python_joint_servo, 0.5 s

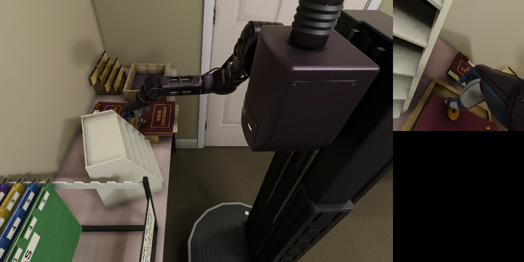R joints 3 40 -7 99 25 -62 27, 469 -329 816, 0 1 -100, 98 -21 0, 22, tips 20 16 104, 13 65 105, 6 36 62, -8 34 56, -18 33 50. Torso joints 717. Base. Camera 269 383 1466, -6 -71 -70, -100 5 3
arm.servo_j([0.055, 0.697, -0.130, 1.735, 0.428, -1.080, 0.476])
arm.gripper.move(0.022)
arm.move_thumb(0.020, 0.016, 0.104)
arm.move_index(0.013, 0.065, 0.105)
arm.move_middle(0.006, 0.036, 0.062)
arm.move_ring(-0.008, 0.034, 0.056)
arm.move_little(-0.018, 0.033, 0.050)
torso.move(0.717)
base.move(0.000, 0.000, 0.000)

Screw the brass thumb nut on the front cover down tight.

arm.servo_j([0.077, 0.736, -0.129, 1.755, 0.488, -1.106, 0.435])
arm.gripper.move(0.028)
arm.move_thumb(0.002, 0.010, 0.103)
base.move(0.000, 0.000, -0.001)
